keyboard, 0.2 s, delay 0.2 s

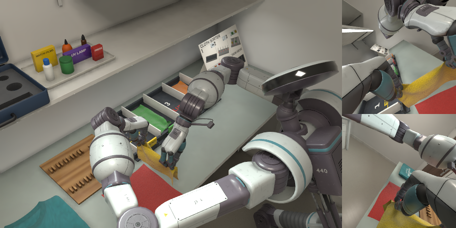R 26 965 869, -6 100 -7, -66 -9 -74, 0, tips 21 49 153, 30 66 155, 6 62 153. L -104 962 995, 13 98 13, -66 18 -73, 0, tips 16 -46 154, 26 -61 154, 5 -59 154. Base. Camera 1131, 1 63 78, 100 -2 0

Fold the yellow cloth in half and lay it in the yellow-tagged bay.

R> a21 w10 k1 j1 L> a21 r1 w9 i1
